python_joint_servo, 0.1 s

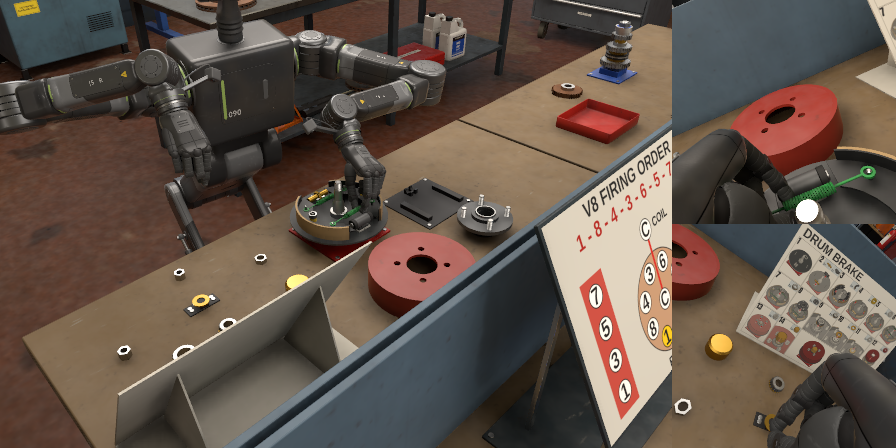R joints 135 69 -101 129 84 -83 61, 419 -262 1040, 0 0 -100, 100 -2 0, 0, tips 15 39 123, 17 51 125, 6 44 68, -10 41 61, -21 40 55. L joints 88 36 -86 122 33 -82 102, 514 50 904, 25 -27 -93, -96 -17 -21, 0, tips 15 -37 124, 16 -59 125, 7 -44 67, -10 -41 59, -22 -40 54. Torso joints 213. Base. Camera 1410 -585 1639, -69 44 -58, 55 83 -3
right.servo_j([2.364, 1.210, -1.759, 2.243, 1.469, -1.446, 1.060])
right.gripper.move(0.000)
right.move_thumb(0.015, 0.039, 0.123)
right.move_index(0.017, 0.051, 0.125)
right.move_middle(0.006, 0.044, 0.068)
right.move_ring(-0.010, 0.041, 0.061)
right.move_little(-0.021, 0.040, 0.055)
left.servo_j([1.537, 0.632, -1.494, 2.128, 0.571, -1.423, 1.783])
left.gripper.move(0.000)
left.move_thumb(0.015, -0.037, 0.124)
left.move_index(0.016, -0.059, 0.125)
left.move_middle(0.007, -0.044, 0.067)
left.move_ring(-0.010, -0.041, 0.059)
left.move_little(-0.022, -0.040, 0.054)
torso.move(0.213)
base.move(0.000, 0.000, 0.000)

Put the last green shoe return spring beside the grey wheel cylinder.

right.move_thumb(0.015, 0.043, 0.122)
right.move_index(0.018, 0.049, 0.124)
right.move_middle(0.006, 0.044, 0.069)
left.servo_j([1.528, 0.633, -1.499, 2.125, 0.559, -1.416, 1.785])
left.move_thumb(0.016, -0.042, 0.123)
left.move_index(0.017, -0.054, 0.124)
left.move_middle(0.007, -0.044, 0.066)
left.move_ring(-0.010, -0.041, 0.060)
left.move_little(-0.021, -0.040, 0.055)
